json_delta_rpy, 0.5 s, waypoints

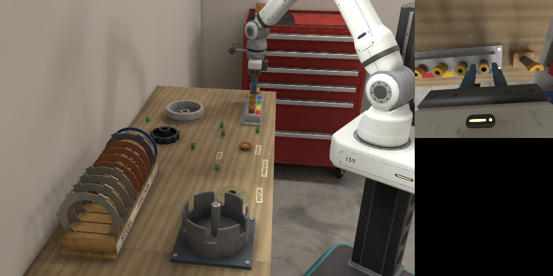R -16 -522 63, 0 -1 -100, -85 -53 0, 33. Base. Camera 1360 407 666, -69 -58 -44, -64 76 0

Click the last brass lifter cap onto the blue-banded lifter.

{"arm": {"position": {"x": 0.2, "y": 2.8, "z": 14.0}, "rotation": {"roll": -0.8, "pitch": -0.3, "yaw": 0.0}}}
